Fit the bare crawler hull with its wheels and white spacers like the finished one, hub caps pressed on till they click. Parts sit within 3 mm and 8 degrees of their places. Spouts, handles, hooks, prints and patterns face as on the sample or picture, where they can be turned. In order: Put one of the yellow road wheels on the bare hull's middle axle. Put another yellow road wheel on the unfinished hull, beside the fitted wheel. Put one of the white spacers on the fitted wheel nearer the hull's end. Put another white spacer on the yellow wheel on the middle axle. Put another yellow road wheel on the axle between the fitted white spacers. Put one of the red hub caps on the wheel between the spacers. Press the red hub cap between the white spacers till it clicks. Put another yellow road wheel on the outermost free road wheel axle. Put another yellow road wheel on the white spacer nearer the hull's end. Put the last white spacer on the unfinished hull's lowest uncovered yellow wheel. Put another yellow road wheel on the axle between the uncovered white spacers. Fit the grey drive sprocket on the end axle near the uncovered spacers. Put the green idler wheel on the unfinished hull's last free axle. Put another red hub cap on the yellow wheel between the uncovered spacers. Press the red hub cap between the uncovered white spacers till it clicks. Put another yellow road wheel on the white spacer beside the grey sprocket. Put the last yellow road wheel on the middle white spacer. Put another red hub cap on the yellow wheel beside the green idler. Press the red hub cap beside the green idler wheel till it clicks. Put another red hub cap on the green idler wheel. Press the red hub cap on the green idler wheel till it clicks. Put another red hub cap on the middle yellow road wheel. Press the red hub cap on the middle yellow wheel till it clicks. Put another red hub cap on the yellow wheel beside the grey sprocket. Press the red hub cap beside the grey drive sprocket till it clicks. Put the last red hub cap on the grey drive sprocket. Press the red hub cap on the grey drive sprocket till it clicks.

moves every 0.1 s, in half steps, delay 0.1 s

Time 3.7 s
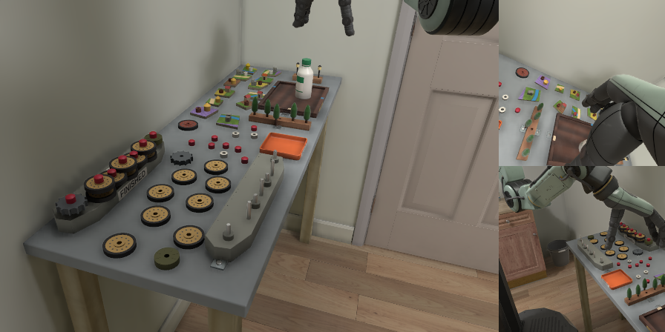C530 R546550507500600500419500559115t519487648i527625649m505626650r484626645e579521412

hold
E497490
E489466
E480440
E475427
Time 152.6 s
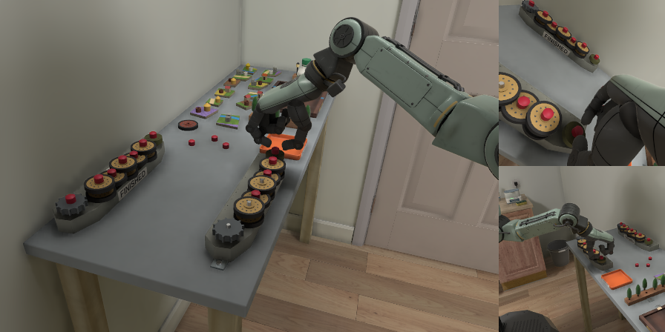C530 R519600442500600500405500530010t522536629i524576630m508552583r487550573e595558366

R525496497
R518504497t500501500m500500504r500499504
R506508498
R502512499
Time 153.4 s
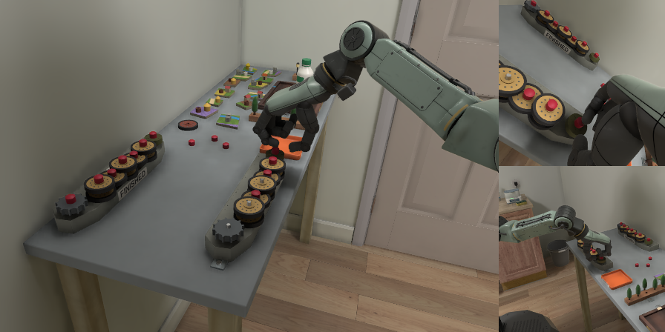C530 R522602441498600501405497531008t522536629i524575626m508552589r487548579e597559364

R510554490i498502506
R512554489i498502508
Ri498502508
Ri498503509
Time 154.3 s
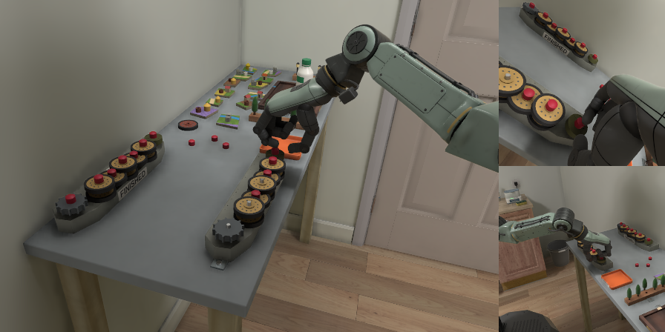C530 R522602441496600501405495531008t522537629i524575628m508552589r487548579e598559363

R503490500i498506508
R500488503
R493490508i499505502
R478492521
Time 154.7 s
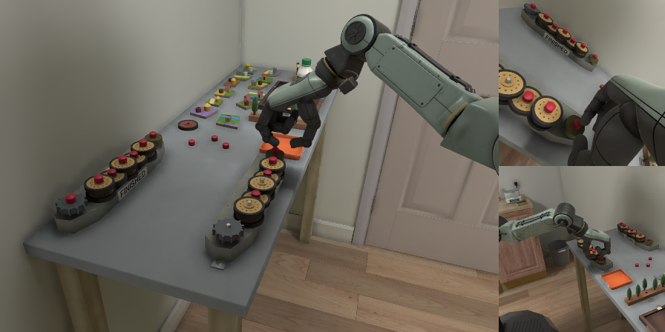C530 R522599441499600500405499531010t522537629i522579638m508552589r487548579e596559365

R460492537502500499500i501498495
R442496553i501496494
R432500562
R428500568
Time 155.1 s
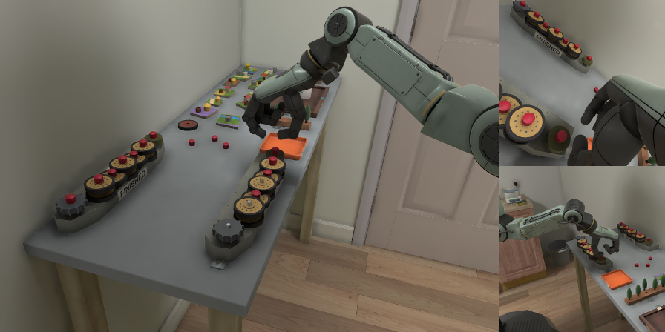C530 R514598449500600500405500530010t522536629i523578633m508552589r487548579e590556373

R426498569i500500499
R426502569
R430508566501502502500
R438516558
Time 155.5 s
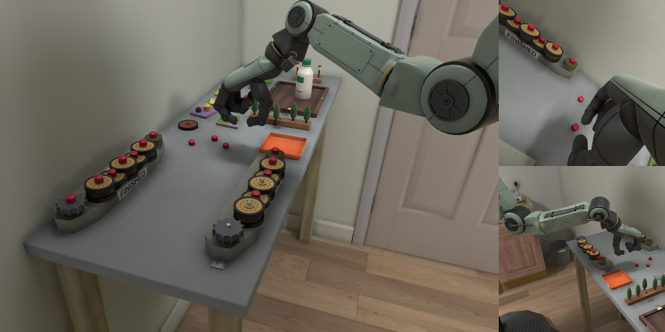C530 R498598464501600499405501530009t522537629i523577631m508552589r487548579e578548390

R449524549
R458528541
R466526532
R478522521
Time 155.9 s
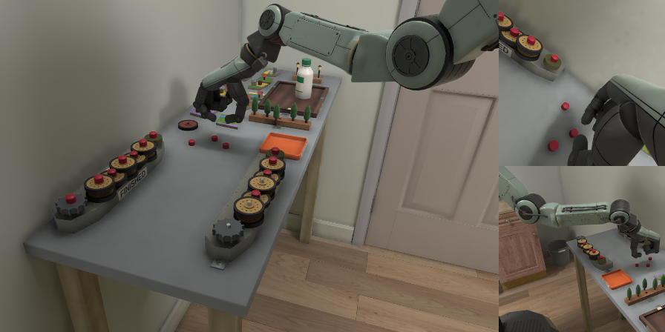C530 R485603476501600499405501531009t522537629i523577631m508552589r487548579e565534404

R490512510
hold
hold
R502502499
